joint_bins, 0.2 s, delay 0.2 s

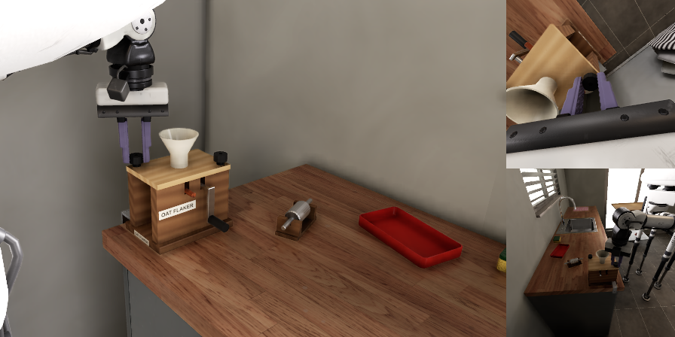R joints -59 103 82 82 78 99 125, 786 161 958, 0 -1 -100, -50 86 -1, 22. Torso joints 549. Base. Camera 102 -248 1261, 89 26 -38, 30 -95 5

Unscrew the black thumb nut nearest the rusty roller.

127 132 133 129 122 122 39 0 128 128 128 128
